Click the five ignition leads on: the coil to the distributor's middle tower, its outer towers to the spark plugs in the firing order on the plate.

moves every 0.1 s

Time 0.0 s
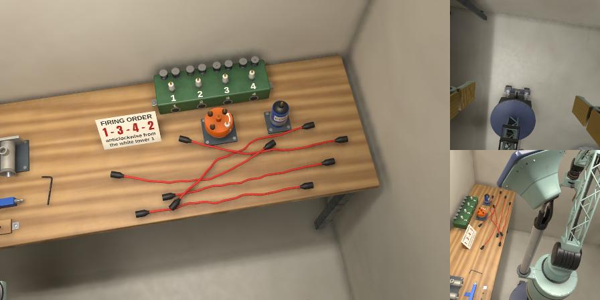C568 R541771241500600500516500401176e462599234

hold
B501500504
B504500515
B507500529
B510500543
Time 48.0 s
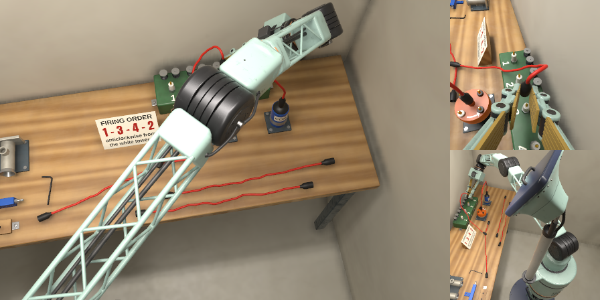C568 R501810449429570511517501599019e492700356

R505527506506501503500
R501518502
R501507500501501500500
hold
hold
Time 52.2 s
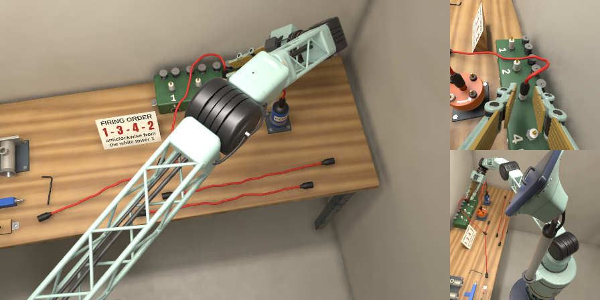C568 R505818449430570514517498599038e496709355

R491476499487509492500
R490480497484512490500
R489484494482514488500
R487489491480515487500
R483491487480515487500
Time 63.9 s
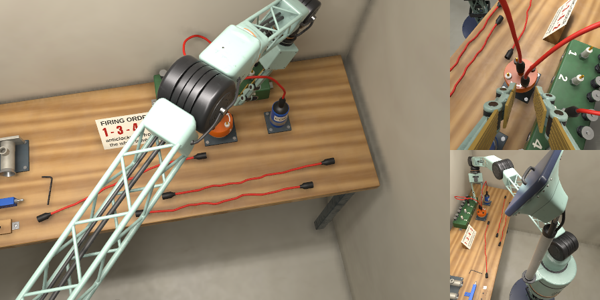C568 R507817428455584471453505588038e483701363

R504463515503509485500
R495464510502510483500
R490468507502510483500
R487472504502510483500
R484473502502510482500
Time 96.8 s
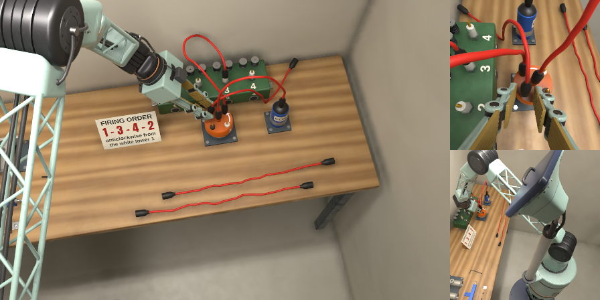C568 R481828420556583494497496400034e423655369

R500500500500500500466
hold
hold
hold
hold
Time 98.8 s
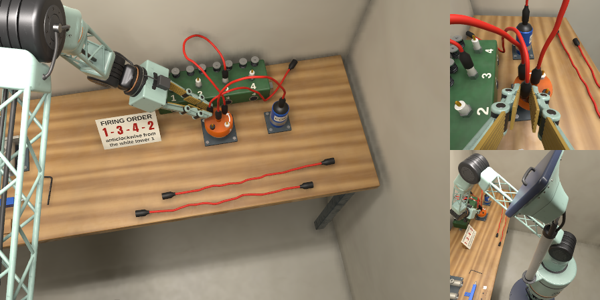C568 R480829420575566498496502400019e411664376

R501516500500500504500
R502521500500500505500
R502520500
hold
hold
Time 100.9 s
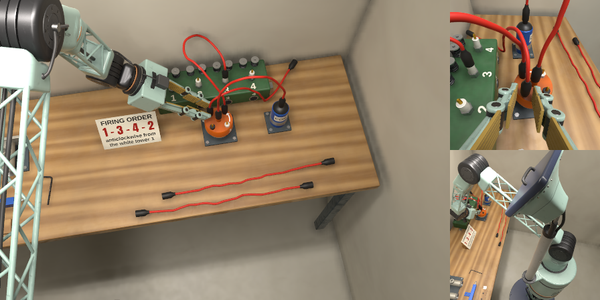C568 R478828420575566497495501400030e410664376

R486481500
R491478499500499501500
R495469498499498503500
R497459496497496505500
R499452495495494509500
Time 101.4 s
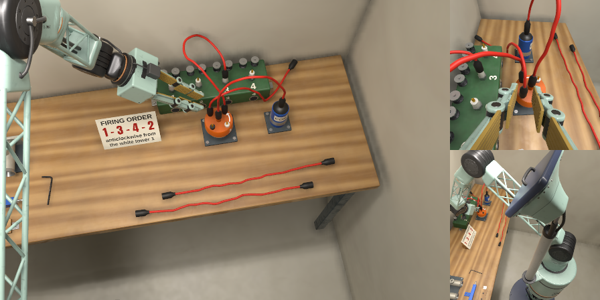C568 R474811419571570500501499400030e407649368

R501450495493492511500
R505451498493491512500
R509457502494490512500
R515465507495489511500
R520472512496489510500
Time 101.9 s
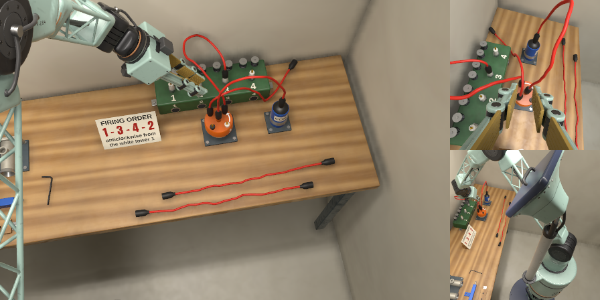C568 R478788420555583504522491403030e416625347

R525482518496490510500
R530490521497490509500
R534500524498489508500
R537508526498489507500
R540517529499489507500
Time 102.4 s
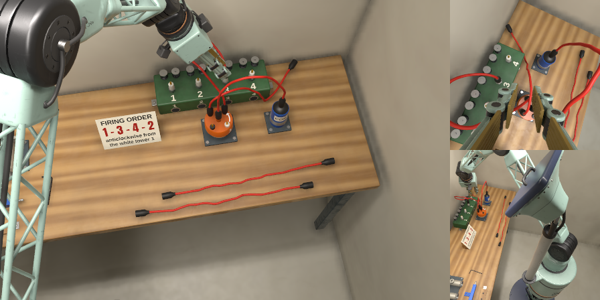C568 R495787432540592507541489410030e431627345

R542524529499488506500
R544530529500488505500
R544536529501487505500
R545540527501486505500
R544543526501486504500
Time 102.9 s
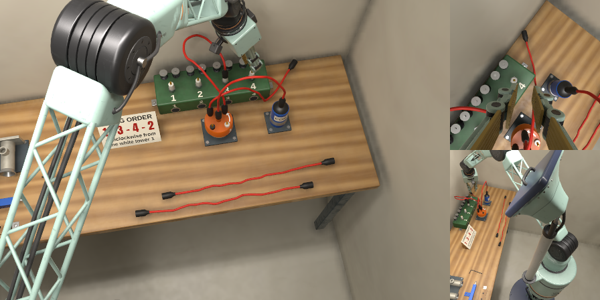C568 R519804447526596511562492422030e453648354

R542546525502486503500
R541548524503486502500
R540548522504486502500
R537548521505487502500
R533544518505488501500
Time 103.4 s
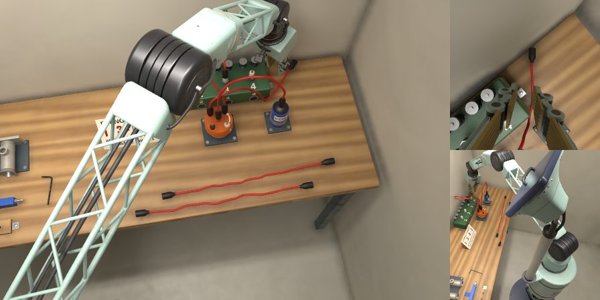C568 R540829460515597518580498440030e473679361

R528538515505490500500
R521531512505493499500
R516525509504495498500
R509515504
hold
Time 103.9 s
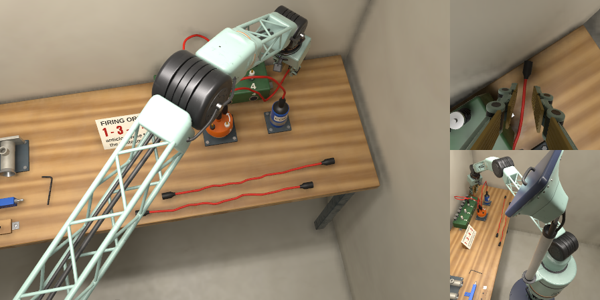C568 R549841465513596523586501448030e482697363

hold
hold
hold
hold
R500510502
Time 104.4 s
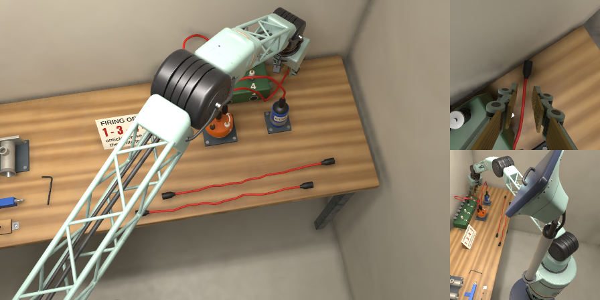C568 R549842465514596524585500448030e481696362

R501519503
R501523503500501500500
R501518501
R501513501
R501510501
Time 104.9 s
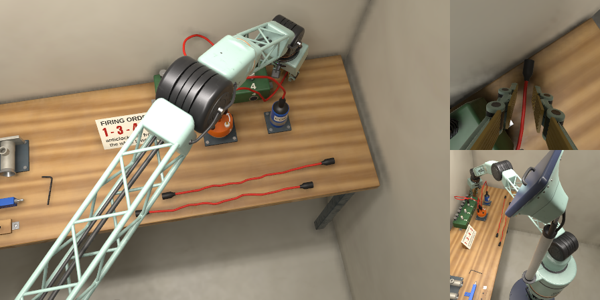C568 R550851466514596523585501447030e482705364

R500505501
R500504500
hold
hold
hold
R500500500500500500470
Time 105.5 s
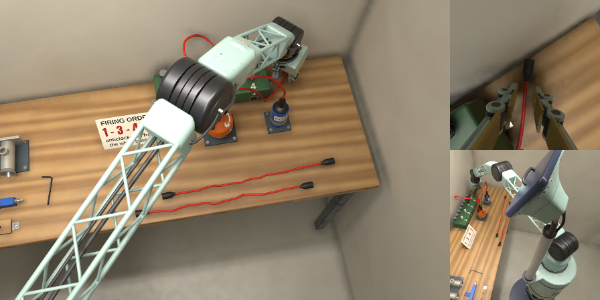C568 R550853466514596524585500447030e483706364

hold
hold
hold
hold
hold
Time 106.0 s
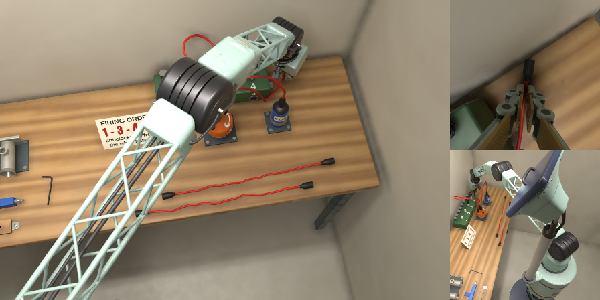C568 R550853466514596524585500447006e483706364

hold
hold
R502496498500503500500
R504493496500508500500
R507491493500513500500
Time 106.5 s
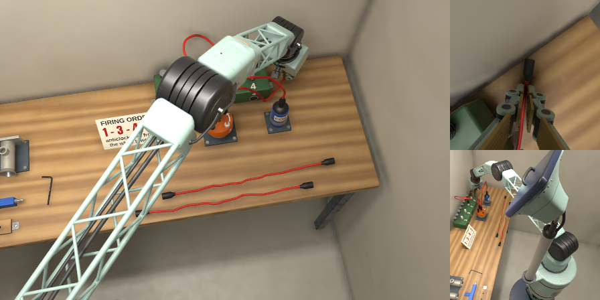C568 R550851465515596523582501443006e482704364

R509493491500518500500
R509494490499520500500
R509496490499520500500
R509499490499520499500
R510501489499520499500
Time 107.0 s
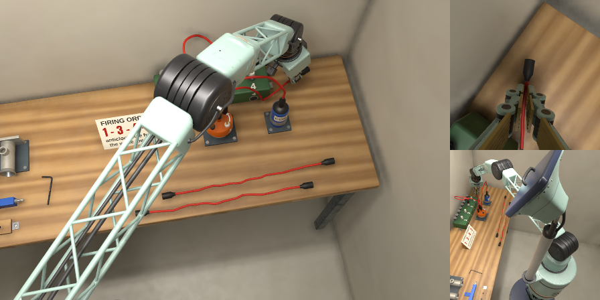C568 R555849460522596517556501417006e482702364

R510502490499520499500
R509504490499519499500
R508506491500517499500
R507507493500514499500
R505507495500509500500
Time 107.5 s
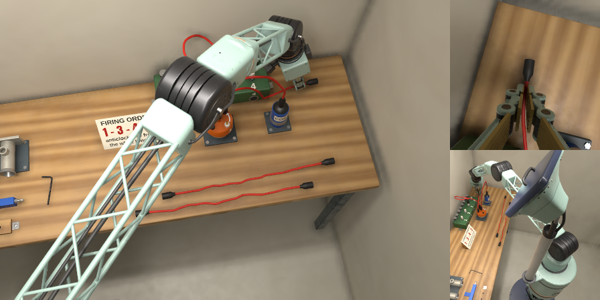C568 R560851455527596508526501403006e482706365

R502506498500505500532
hold
R500500500
hold
hold
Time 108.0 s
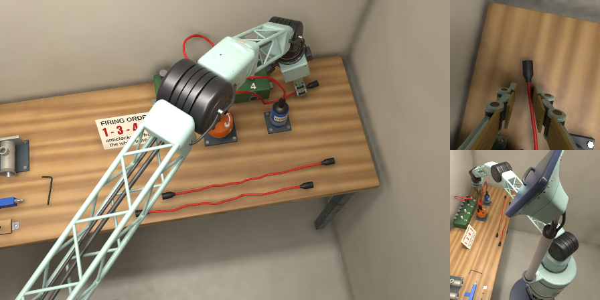C568 R561852454527596507522501402038e482708365

hold
R500499500
R501493500500500498500
R503486501501500495500
R506480501502500490500
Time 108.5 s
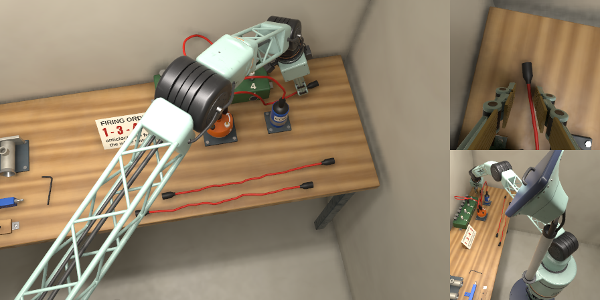C568 R561849454530595508522501402038e481704365

R510480501502501486500
R510484502503501485500
R509490503503500485500
R509494503502500485500
R509498503502500485500
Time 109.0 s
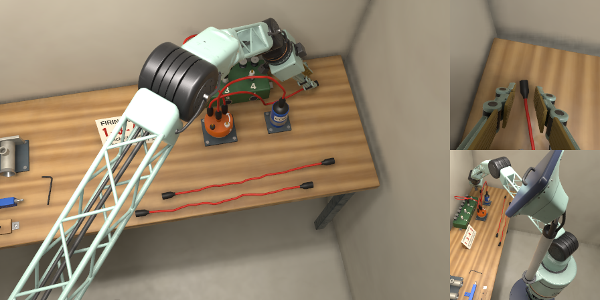C568 R566842455553584513522501402038e475696367

R508501502502500487500
R506503502502500489500
R503503502502500493500
R501502501
hold
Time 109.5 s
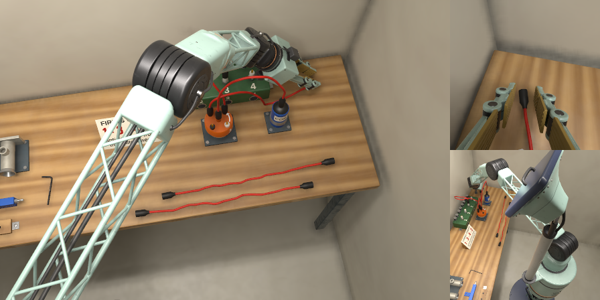C568 R569843456565575515522501402038e472698369

hold
R501506500500497499500
R502512500500493499500
R504517501
R505517501
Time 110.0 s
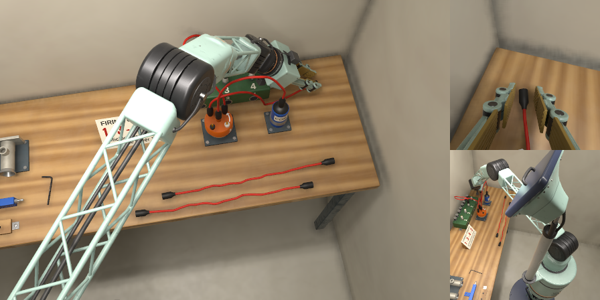C568 R570847456564574519528501404038e474700369

R504515502
R503511501
R502505501
R501503501
hold
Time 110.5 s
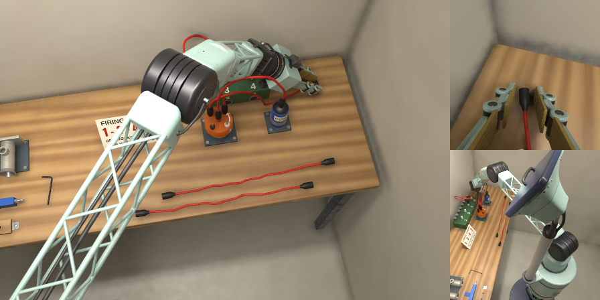C568 R572852456564574519528501404038e475705369

hold
R500500500500499500462
hold
hold
hold
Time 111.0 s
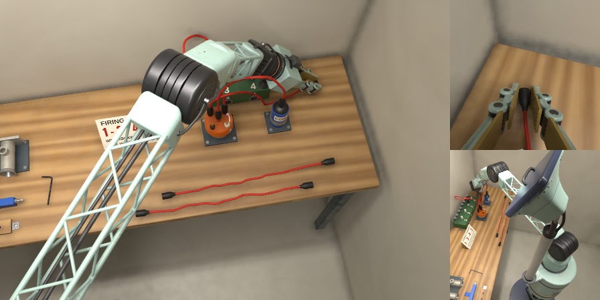C568 R572852457564574520529501404021e475705369

hold
hold
hold
hold
hold
R499486500500501500500
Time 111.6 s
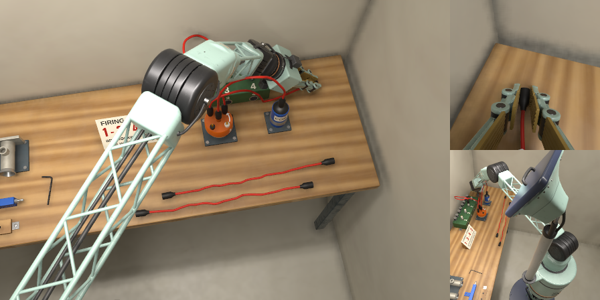C568 R572852456564574520529501404019e475705369

R499471500501503501500
R497457499501506503500
R497453500501509504500
R496454500501513506500
R494458500501515509500
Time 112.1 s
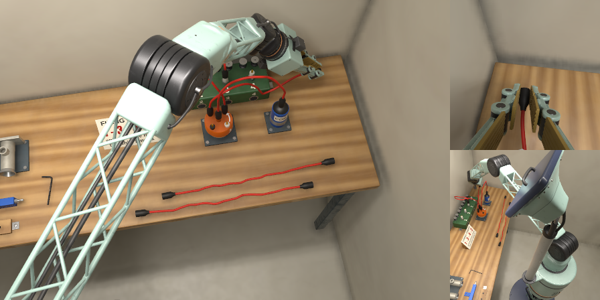C568 R570829456562577513513506401019e472690366

R493465500501515512500
R491468500502514514500
R489469499503513517500
R487469499503511520500
R483468498504509523500
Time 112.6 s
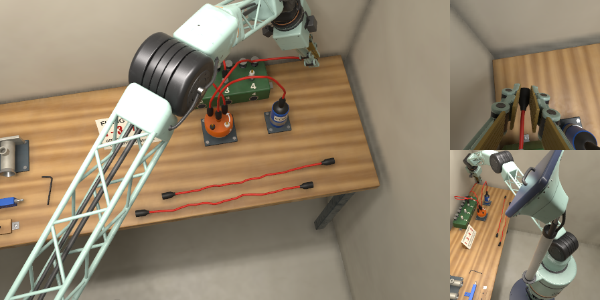C568 R564811456540592504487510401019e474683363

R479468498504507525500
R473470497505506528500
R468477497505505530500
R466485497506504531500
R465493498506503531500
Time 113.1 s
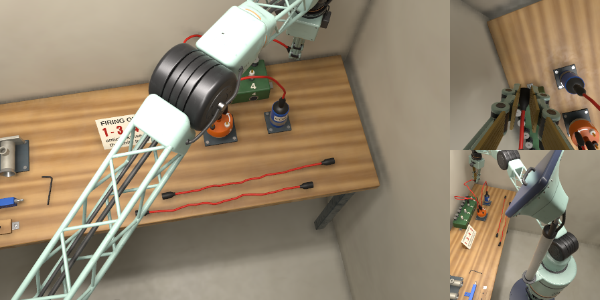C568 R549799454495599511472509405019e484681355

R464503498506503532500
R464510498506503532500
R465516498507502531500
R467519498507502529500
R471523499506502527500
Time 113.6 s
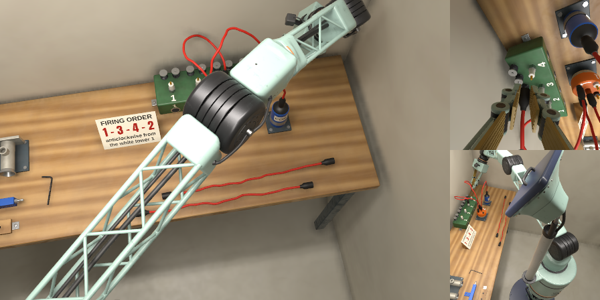C568 R530806453449584521464502407019e497698351

R475524499505502523500
R482525499504501517500
R489521499503501512500
R495513500502501507500
hold
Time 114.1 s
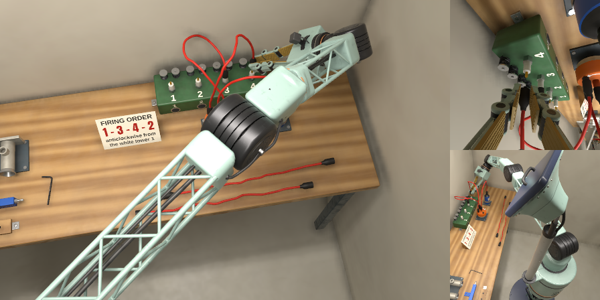C568 R523816453432569526462498408019e504718350

hold
R500500500
hold
hold
R500506500500500501500
R500512500500501502500
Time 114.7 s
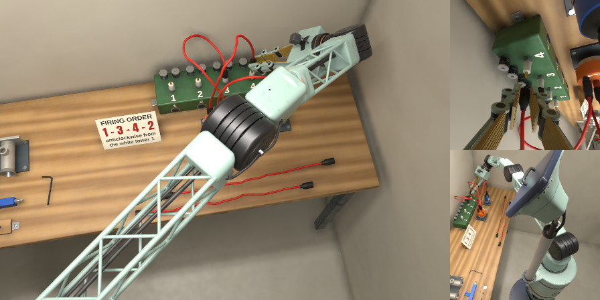C568 R523817453432569526462498408019e504719350

R500514500
R500512500
R500512500
R500512500
R500513500
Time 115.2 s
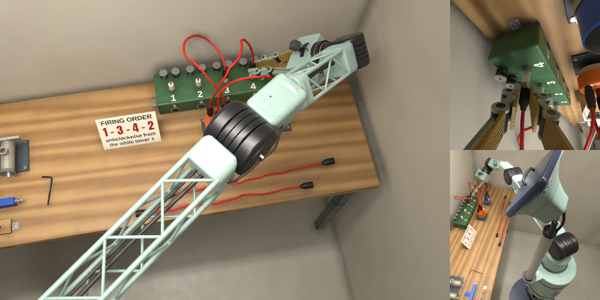C568 R523824453431567527461497408019e505725350

R499515501499500498500
R498517501499500497500
R497519501499500497500
R498518501
R498518501498500497500
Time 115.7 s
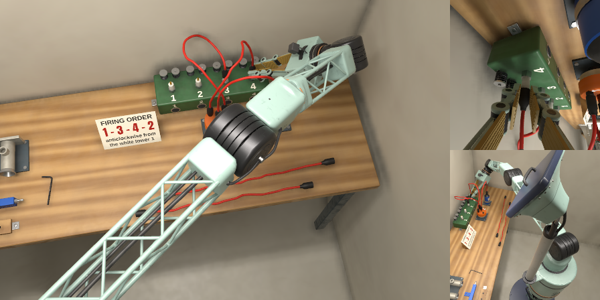C568 R523827453432568527461498408019e505728350

hold
hold
R499511501499500499500
R500505500499500501500
R500501500
